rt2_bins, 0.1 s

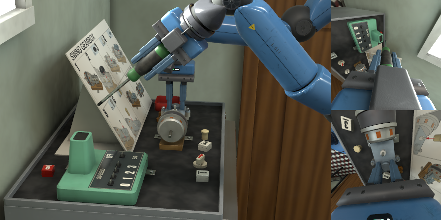R 654 -79 78, 0 0 -100, 100 9 0, 24. L 653 319 299, 73 -12 -67, 67 -11 74, 30. Base. Camera 428 1333 596, 17 -92 -35, -98 -18 2

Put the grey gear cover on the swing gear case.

0 128 128 128 128 128 128 147 128 128 128 128 128 128 255 128 128 128
